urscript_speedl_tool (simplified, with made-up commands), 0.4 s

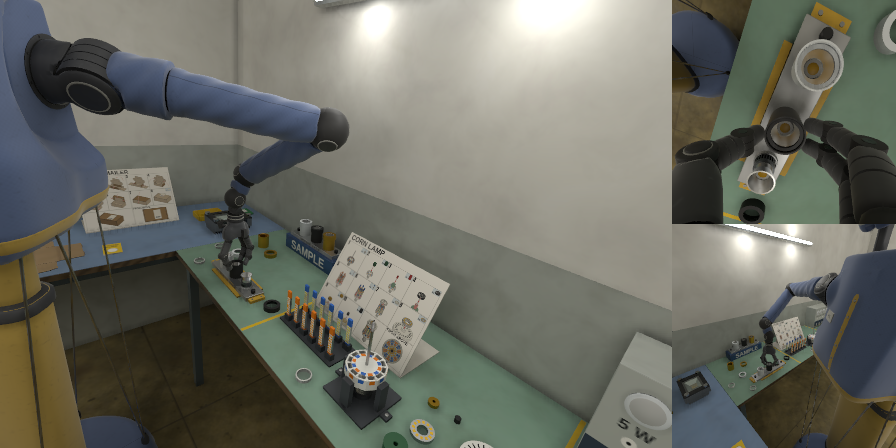R -330 650 1182, 1 100 0, 50 0 87, 49, tips 0 -37 176, 15 35 178, -15 34 178. Base. Camera 730, 4 36 93, 100 -10 0

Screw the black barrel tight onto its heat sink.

speedl(in_tool([-0.001, 0.000, -0.001, 0.00, 0.00, -0.08]), a=5)
rq_move(164)
set_thumb([0.000, -0.002, 0.000])
set_index([0.000, 0.004, 0.000])
set_middle([0.000, 0.006, 0.000])
set_base([0.000, 0.000, 0.000])
